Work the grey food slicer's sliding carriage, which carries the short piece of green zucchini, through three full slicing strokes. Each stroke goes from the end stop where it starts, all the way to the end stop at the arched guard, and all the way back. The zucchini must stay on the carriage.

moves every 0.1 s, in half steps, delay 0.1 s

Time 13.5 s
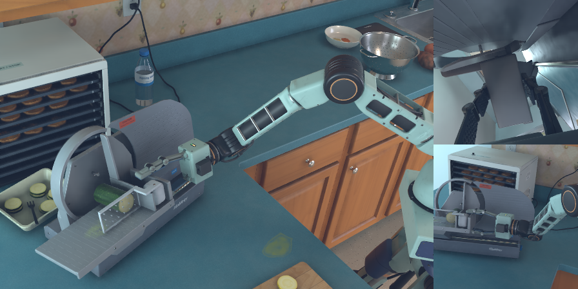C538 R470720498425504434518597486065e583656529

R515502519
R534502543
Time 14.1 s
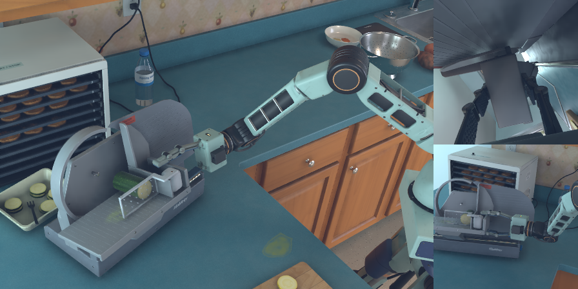C538 R481720512425504434518597487065e586652535

R566500585
R553500570
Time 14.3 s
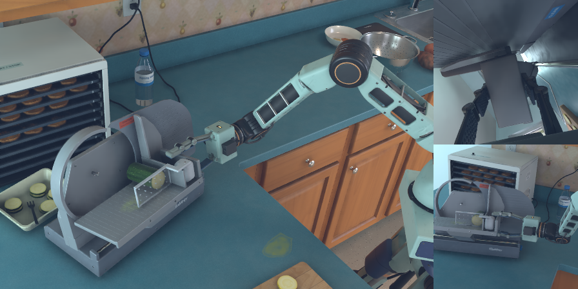C538 R489721522425504434518598487065e588650539

R540500554
R528500537
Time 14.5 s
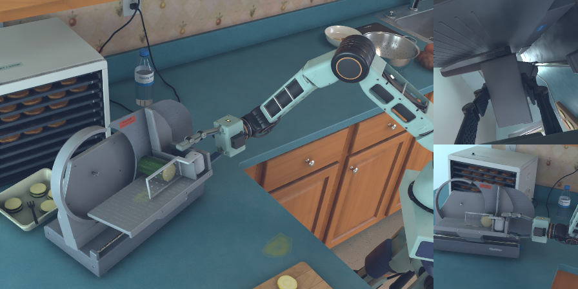C538 R494721529425504434518598487065e590649543

R519500527
R513500517
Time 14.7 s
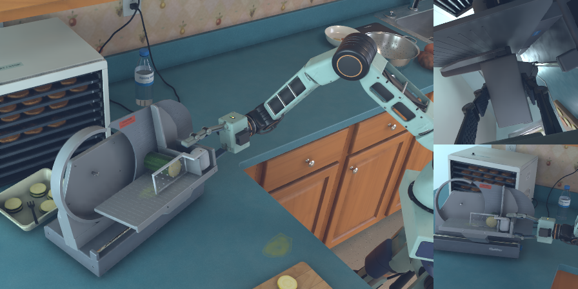C538 R497721532425504434518598487065e591649546

R509500514
R507500512
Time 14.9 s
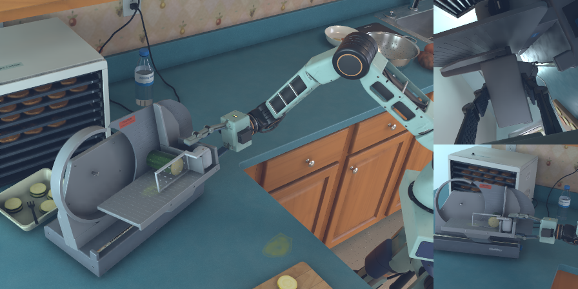C538 R498721534425504434518598487065e592648547

R504500510
hold
